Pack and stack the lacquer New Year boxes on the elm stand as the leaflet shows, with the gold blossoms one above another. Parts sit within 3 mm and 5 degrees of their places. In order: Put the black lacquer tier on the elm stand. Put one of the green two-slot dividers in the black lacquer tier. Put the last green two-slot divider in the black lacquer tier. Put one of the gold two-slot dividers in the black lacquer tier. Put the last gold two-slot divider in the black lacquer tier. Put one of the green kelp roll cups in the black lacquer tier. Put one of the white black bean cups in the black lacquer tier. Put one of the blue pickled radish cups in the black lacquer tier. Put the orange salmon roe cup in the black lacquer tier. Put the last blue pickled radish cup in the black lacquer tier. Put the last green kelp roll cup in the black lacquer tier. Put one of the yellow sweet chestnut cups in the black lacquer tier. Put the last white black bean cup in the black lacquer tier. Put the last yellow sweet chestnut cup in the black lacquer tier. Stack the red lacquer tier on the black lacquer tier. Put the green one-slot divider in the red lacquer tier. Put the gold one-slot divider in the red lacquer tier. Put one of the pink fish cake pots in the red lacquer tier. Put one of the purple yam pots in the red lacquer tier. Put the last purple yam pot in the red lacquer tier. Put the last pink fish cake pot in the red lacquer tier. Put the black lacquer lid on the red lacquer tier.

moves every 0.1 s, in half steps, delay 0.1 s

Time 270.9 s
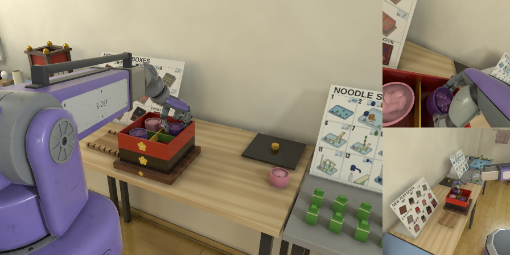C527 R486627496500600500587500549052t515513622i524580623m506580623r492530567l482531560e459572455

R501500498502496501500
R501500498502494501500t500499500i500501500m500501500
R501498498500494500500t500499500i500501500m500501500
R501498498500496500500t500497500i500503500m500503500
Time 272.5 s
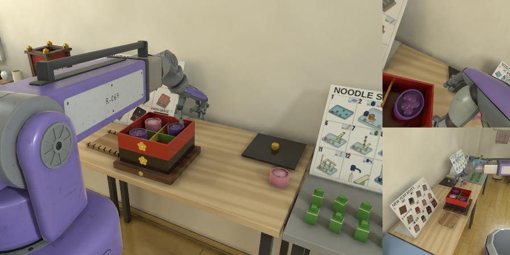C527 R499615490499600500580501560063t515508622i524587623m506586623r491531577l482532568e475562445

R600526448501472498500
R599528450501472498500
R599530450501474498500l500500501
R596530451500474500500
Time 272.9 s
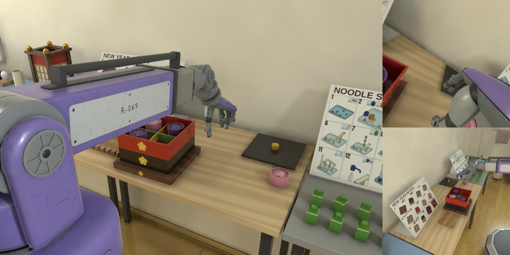C527 R522621479499600500564501577063t515508622i524586623m506586623r491531579l482533570e495567434

R597534450500474500500
R597534450500472500500
R596536451499472497500
R596538453499474497500
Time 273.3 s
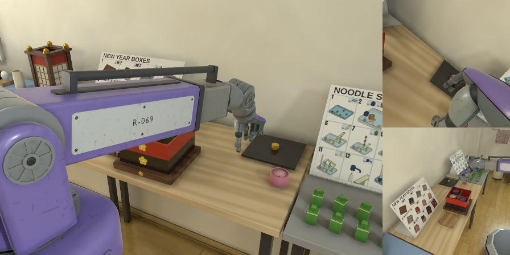C527 R542628469499600500549501587063t515508622i524586623m506586623r491531579l482532570e516573425

R591540453500476500500
R583538456500476500500
R566530466500482500500
R544520476499488497500
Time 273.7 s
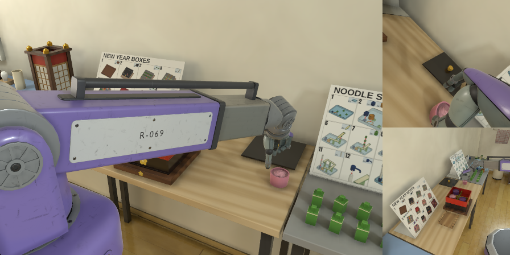C527 R561637460499600499532501595063t515508622i524586623m506586623r491531579l482532570e537580417

R522510486499494497500
hold
R501498498500500500500
hold
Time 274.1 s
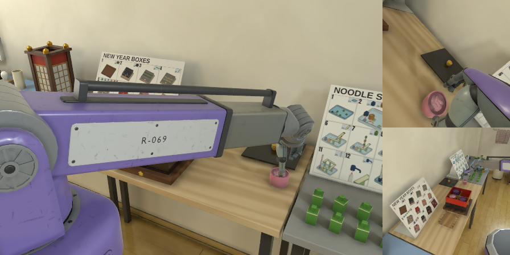C527 R568639457500600499526501597063t515508622i524586623m506586623r491531579l482532570e544583415

hold
hold
hold
R497500501
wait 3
R498514499t500498500i500503500m500503500
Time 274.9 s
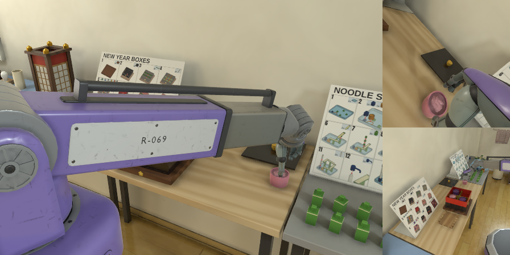C527 R568640457500600499526501596063t515508622i524586623m506586623r491531579l482532570e544583415

R500530500
R500536500m500503500
R500530500
R498518499
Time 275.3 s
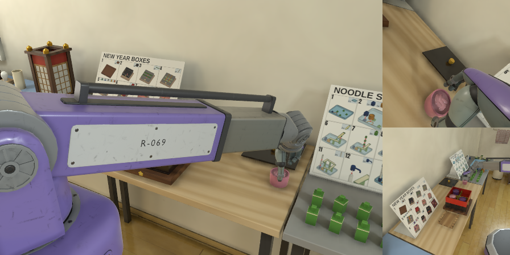C527 R568644457500600499526501596067t515507622i524589623m506589623r491531579l482532570e544587415

hold
hold
hold
Rt500505500i500498500m500497500
Rt500506500i500495500m500495500
